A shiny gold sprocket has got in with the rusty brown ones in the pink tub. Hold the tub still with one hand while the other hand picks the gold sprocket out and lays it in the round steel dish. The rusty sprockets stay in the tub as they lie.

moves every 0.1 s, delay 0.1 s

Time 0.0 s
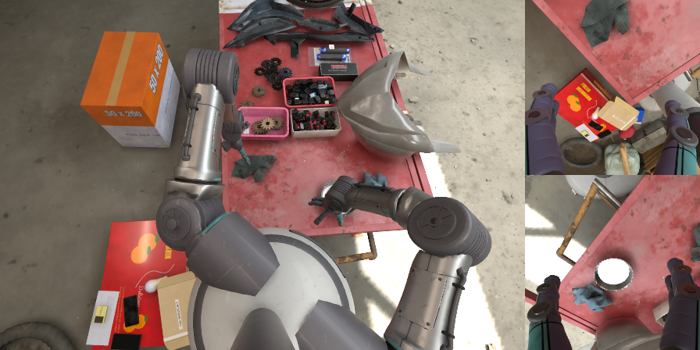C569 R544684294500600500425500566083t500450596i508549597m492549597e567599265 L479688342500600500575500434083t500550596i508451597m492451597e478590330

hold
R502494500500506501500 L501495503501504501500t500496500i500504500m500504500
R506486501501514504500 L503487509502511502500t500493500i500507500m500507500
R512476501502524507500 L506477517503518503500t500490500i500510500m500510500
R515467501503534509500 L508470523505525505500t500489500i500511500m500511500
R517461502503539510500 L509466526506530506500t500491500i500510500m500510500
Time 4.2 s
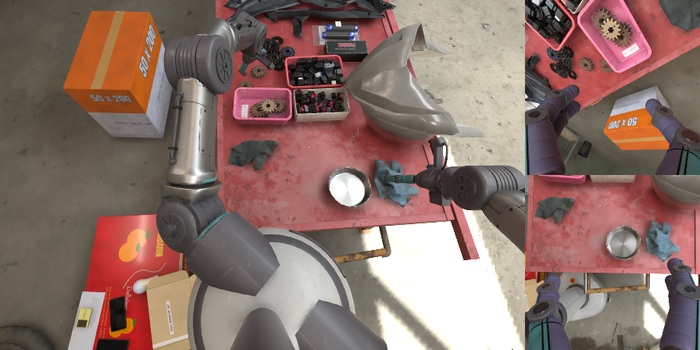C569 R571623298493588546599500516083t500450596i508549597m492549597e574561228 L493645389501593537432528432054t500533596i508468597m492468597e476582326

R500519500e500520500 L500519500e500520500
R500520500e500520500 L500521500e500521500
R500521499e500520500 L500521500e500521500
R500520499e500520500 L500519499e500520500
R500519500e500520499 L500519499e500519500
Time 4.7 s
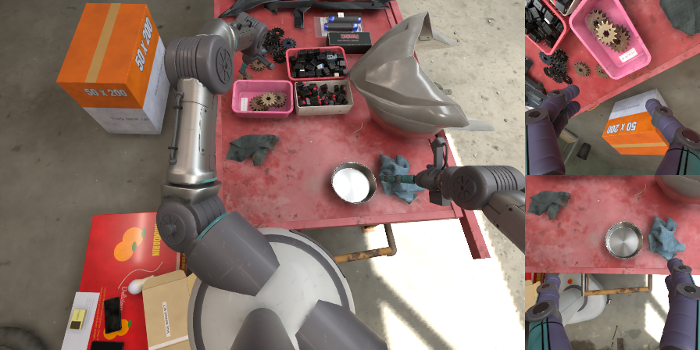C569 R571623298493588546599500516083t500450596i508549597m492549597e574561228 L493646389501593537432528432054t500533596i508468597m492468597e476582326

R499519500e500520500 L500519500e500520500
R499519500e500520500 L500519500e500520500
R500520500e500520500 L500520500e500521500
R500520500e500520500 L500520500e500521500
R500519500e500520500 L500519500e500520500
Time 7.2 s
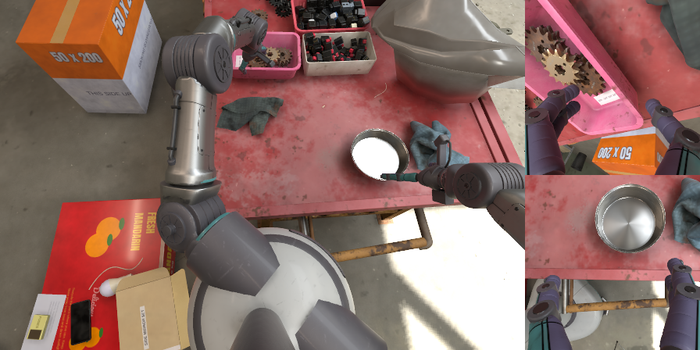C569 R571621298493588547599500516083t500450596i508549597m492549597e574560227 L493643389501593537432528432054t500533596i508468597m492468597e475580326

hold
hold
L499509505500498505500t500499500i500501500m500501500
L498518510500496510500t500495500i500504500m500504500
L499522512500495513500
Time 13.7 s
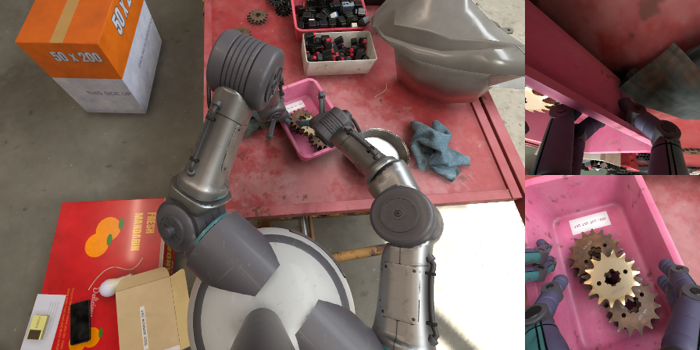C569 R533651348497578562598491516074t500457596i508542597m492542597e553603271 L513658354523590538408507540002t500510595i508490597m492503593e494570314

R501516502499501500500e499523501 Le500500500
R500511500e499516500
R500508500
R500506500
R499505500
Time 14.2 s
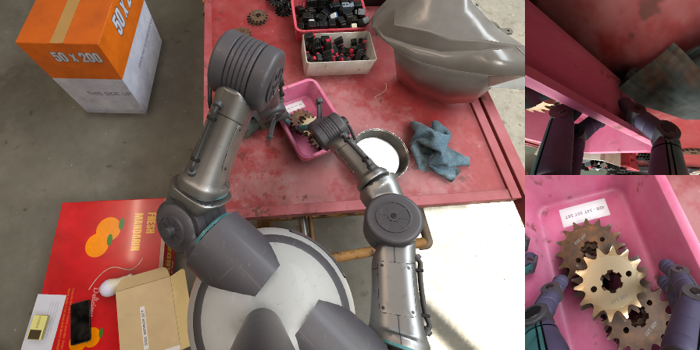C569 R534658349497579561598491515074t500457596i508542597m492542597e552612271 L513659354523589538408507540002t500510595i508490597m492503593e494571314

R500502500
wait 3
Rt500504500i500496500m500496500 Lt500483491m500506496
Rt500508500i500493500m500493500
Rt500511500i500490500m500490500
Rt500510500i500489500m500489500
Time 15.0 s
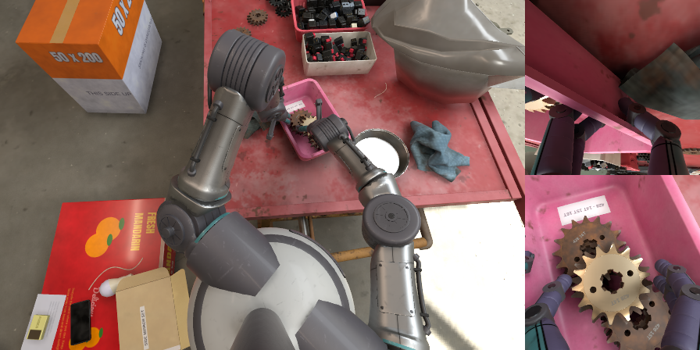C569 R534658349497579561598491515062t500463596i508536597m492536597e552612271 L513659354523589538408507540002t500510595i508490597m492503593e494571314

Rt500508500i500488500m500488500
Rt500500501i500499500m500499500
Rt500504501i500496500m500494500
Rt500513500i500491499m500488499
Rt500518498i500486498m500484498
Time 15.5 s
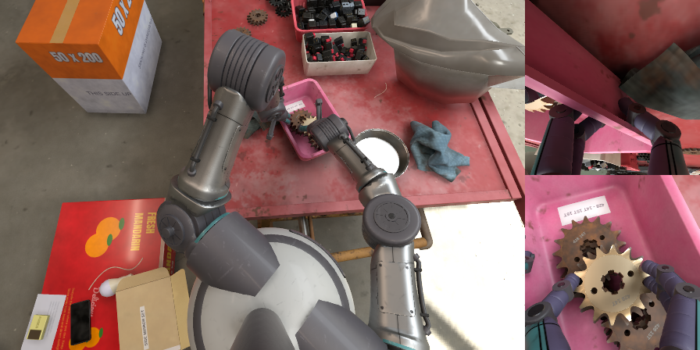C569 R534658349497579561598492515050t500468597i508526597m492531597e552612271 L513659354523589538408507540002t500510595i508490597m492503593e494571314

hold
Rt500522495i500487497m500477496
Ri500490498m500475495
Rt500522494i500492498m500474494
Rt500523494m500474495
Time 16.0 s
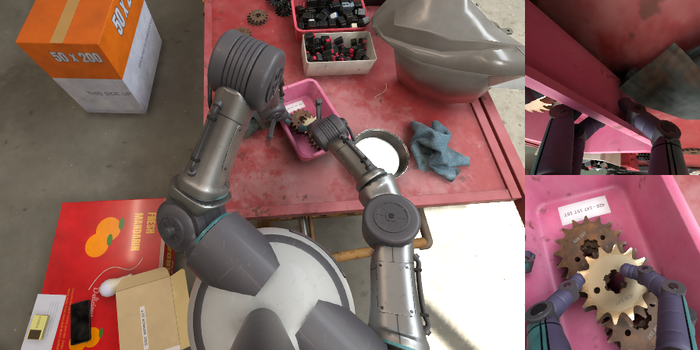C569 R534658349497579561598491515038t500472596i508509594m492532597e552612271 L513659354523589538408507540002t500510595i508490597m492503593e494571314

Rt500522494
R500498500
R500494500t500513498i500506502m500479498
R501490499t500506500i500510503m500484499
R503486498t500507499m500483498e509494498
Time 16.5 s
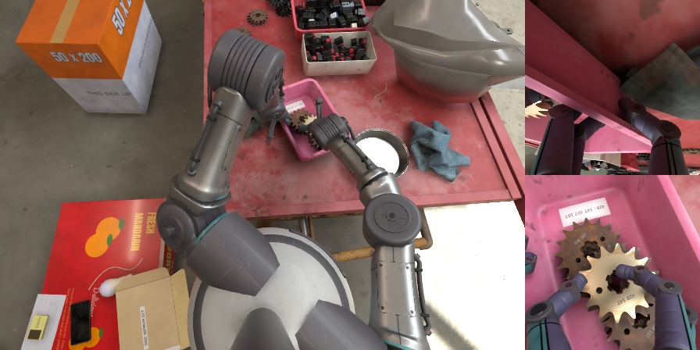C569 R534656348497579561598491515037t500473596i508511594m492532597e553610271 L513659354523590538408507540002t500510595i508490597m492503593e494571314

R508482496t500509499i500503501m500483498
R515479493t500513498i500496499m500483498
R521479489t500518496i500492497m500480497
R528481486498500500500t500520495i500491497m500478496
R533485484t500520494i500496498m500475495
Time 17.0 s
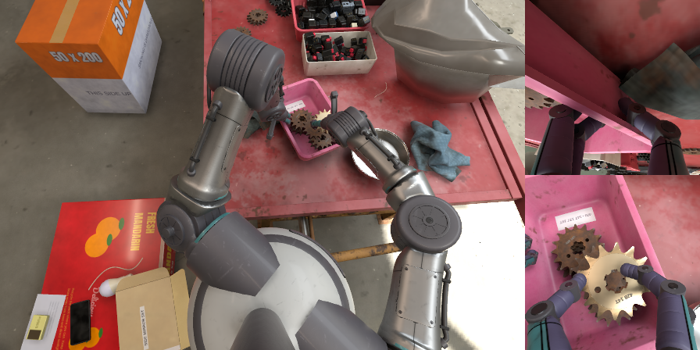C569 R544646344497580561598492515035t500474596i508509593m492532597e565603267 L513658354523589538408507540002t500510595i508490597m492503593e494570314

R535490483498500500500t500516496i500500501m500476496
R535495482498499500500t500511498i500505502m500479497e529497482
R536499483498500500500t500507499i500507503m500481498e526500482
R536503483498500500500t500504500i500508503m500483499e523502483
R535507483498500500500t500503500m500484499e521504483
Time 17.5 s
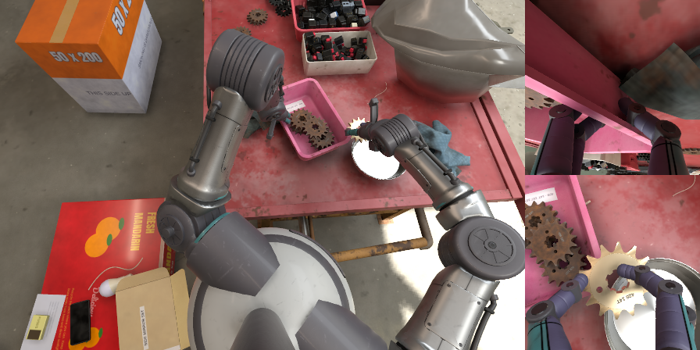C569 R563644334497582558598492516037t500473596i508511595m492531597e580600257 L513658354523589538409507540002t500510595i508490597m492503593e494570314

R531511484498500500500t500506500i500503501e518508484 Lt500484492
R525515487498500500500t500512498i500497499m500485498
R518517491t500520496i500491497m500480497
R510516495499500499500t500524493i500489495m500477495
R504511498499500499500i500495498m500475494
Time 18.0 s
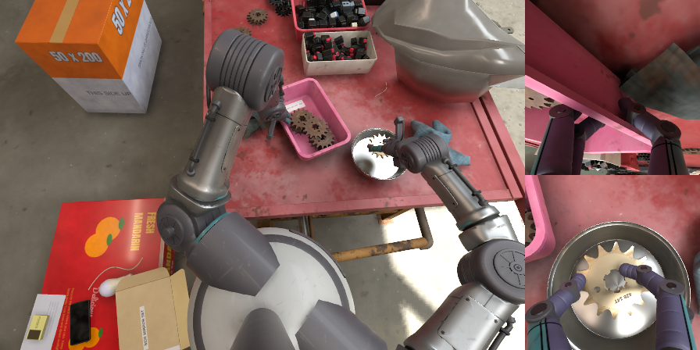C569 R575652328497583555598492516033t500475596i508507593m492532598e586605251 L513658354523590538408507540002t500510595i508490597m492503593e494570314

R501505499t500516496i500502501m500475495
Rt500509499i500507504m500478497
Rt500505500i500509504m500480498
Rt500503500i500508502m500482498
Rt500503500i500508502m500484499
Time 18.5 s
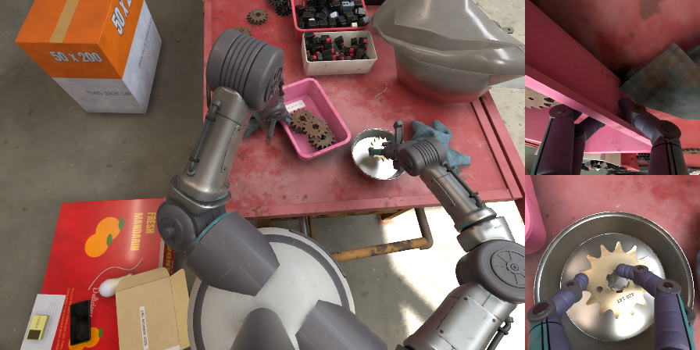C569 R576653328498584555598492516036t500473596i508511595m492531598e586605251 L513658354523589538408507540002t500510595i508490597m492503593e494570314

Rt500506499i500503500m500486498
R500503501t500512498i500497499m500485498
R501508501t500520496i500491497m500481497
R502511500t500524493i500489495m500477495
R502512500i500495498m500475494
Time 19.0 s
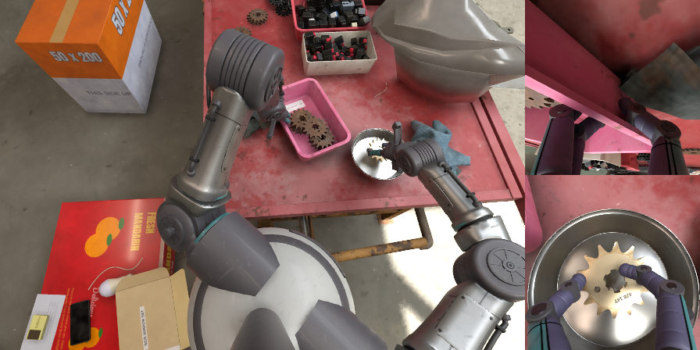C569 R576656329498584555598492516033t500475596i508507593m492532597e586607252 L513658354523589538408507540002t500510595i508490597m492503593e494570314

R501511500t500515496i500502501m500476495
R501508500t500508499i500508504m500478497
R500505500t500505500i500509504m500480498
R500504500t500503500i500508503m500482499
Rt500503500i500508502m500484499
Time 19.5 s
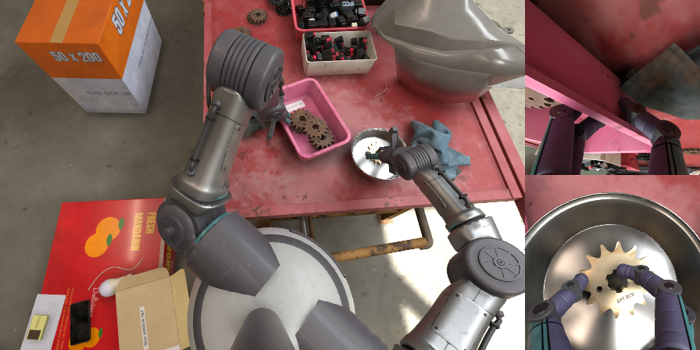C569 R576661329498584555598492516037t500473596i508511595m492531598e585609252 L513658354523589538408507540002t500510595i508490597m492503593e494570314

Rt500506499i500502500m500486498
Rt500512498i500496498m500485498
Rt500520495i500493498m500479496
Rt500518496m500482497
R500500500t500505500i500501501m500493500
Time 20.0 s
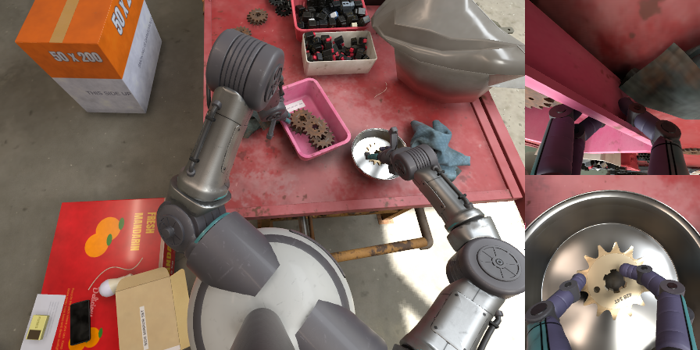C569 R576661329498584555598492516035t500474596i508509594m492531597e585610252 L513658354523589538408507540002t500510595i508490597m492503593e494570314

R500501500t500497500i500505501m500499500
Ri500506501m500499500
Rt500497500i500505501m500499500
Rt500498500i500504500m500500501
R500499500t500496500i500505500m500502500
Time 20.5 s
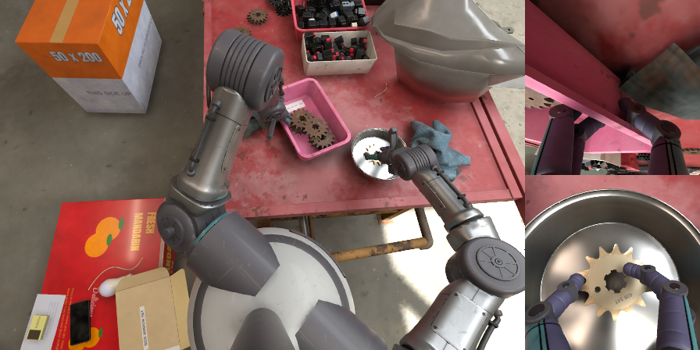C569 R576661329498584555598492516042t500470596i508515595m492532598e585610252 L513658354523589538408507540002t500510595i508490597m492503593e494570314

R500494499t500492500i500510501m500507500
R500488497t500490500i500517502m500512499
R501482494t500494500i500518501m500509499
R502476492t500498500i500514500m500503499e508489491
R503471489 L499499502
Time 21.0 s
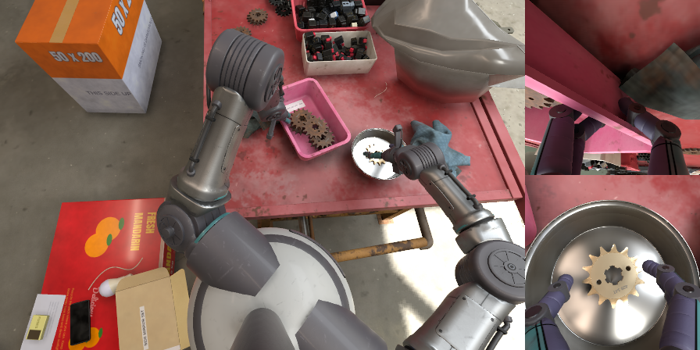C569 R577654327498584555598492516065t500461596i508534597m492542597e587605250 L513658354523589538408507540002t500510595i508490597m492503593e494570314

R505467486m500497500 L498499505499497499500
R506466482m500497500 L498500504495481492500t500485493i500520488m500507495
R507467480m500497500 L499499502491464484500
R508470480m500497500 L499499500489457481500i500518490m500510493
R508472480 L499500500488456481500i500514492m500512492
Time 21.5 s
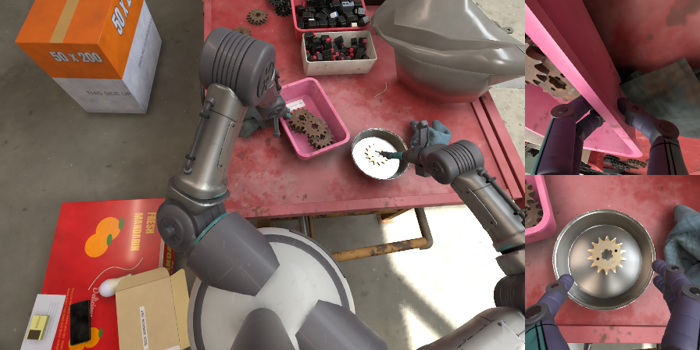C569 R580636317498584555598492516065t500462596i508537596m492538597e593595239 L512658356524589538404528494000t500508595i508496595m492500594e491570316

R506477483m500499500e507493482 L499500499487455481500i500511495m500514491
R505483487 L499500499488455481500i500508496m500516489
R503492493 L500501499488455481500i500505498m500518488
L499501500488458482500i500503498
L496501506493473489500i500501500m500517490
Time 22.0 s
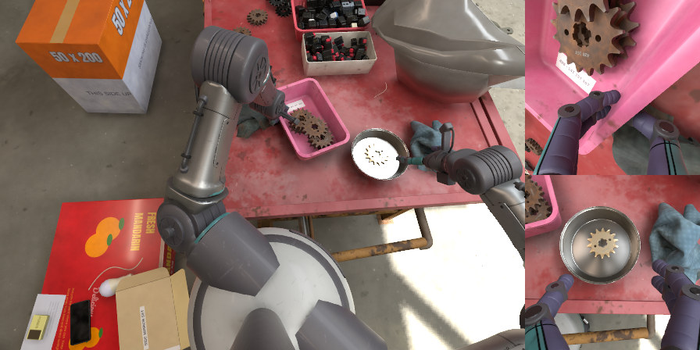C569 R583629311498584555598492516064t500462596i508537596m492537597e595593233 L512658356524590538455544422000t500509595i508501593m492493597e488571317

L492501514498489497500i500499501
L488501523500496499500i500497502m500520488
L486501529500498499500
L485501532500498500500t500488495i500507496m500521487
L485501532
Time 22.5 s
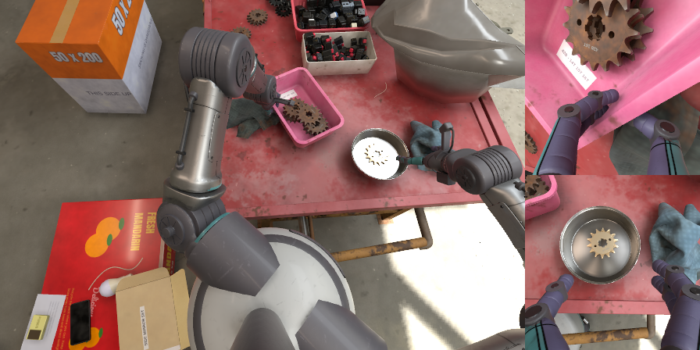C569 R583629311498584555598492516064t500462596i508537596m492537597e595593234 L506658368522590538465544417001t500509595i508500594m492493597e482575322

L485501531500498500500
L485501531
R500499500 L484501531500498500500
L483501531501497500500t500486494i500504498m500521487
L482501530501493500500
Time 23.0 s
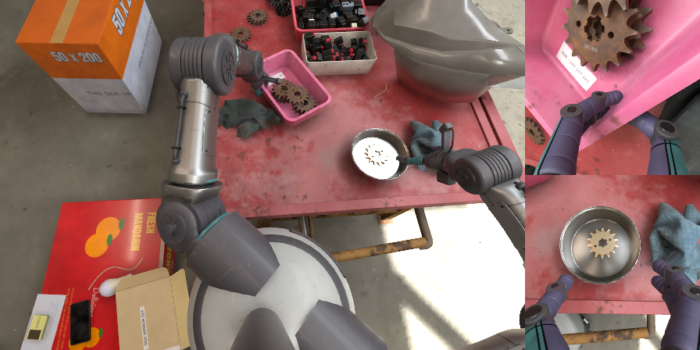C569 R583629311498584555598492516064t500462596i508537596m492537597e595593233 L498658384521590539468544416001t500510596i508502593m492494596e476583328

L481501528500490500500
L482501523500490500500i500503498m500521486
L484501516500491500500
L490501509500494501500
hold
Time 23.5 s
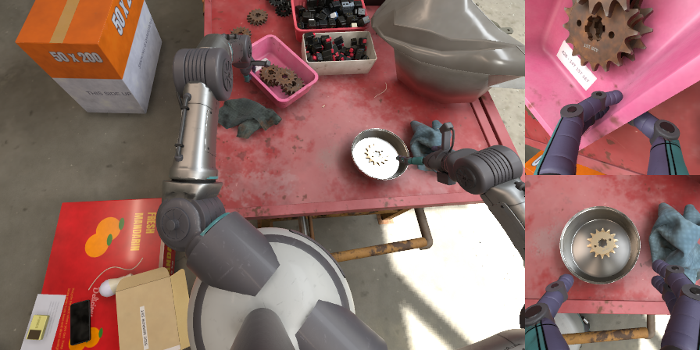C569 R583629311498584555598492516064t500462596i508537596m492537597e595593233 L491658394515590541481544412001t500510596i508502593m492494596e475590330

L499501501501499500500
hold
hold
L495501503501499502500
L490501506501497504500
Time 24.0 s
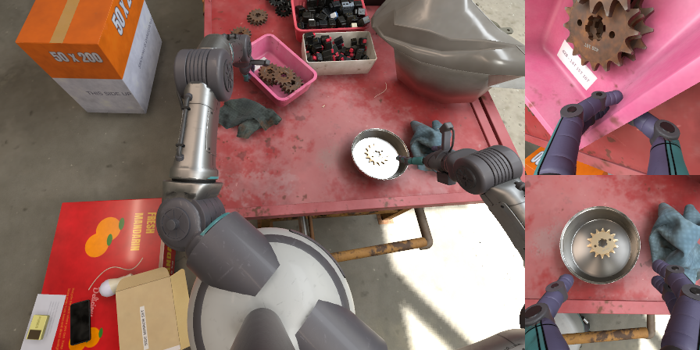C569 R583629311498584555598492516064t500462596i508537596m492537597e595593233 L490658395513590543482544412001t500510596i508502593m492494596e476590330

L481501506501494504500t500487495i500502499
L475501504500490502500
L478501501500486499500
L485501499500484497500
L491501497500483498500
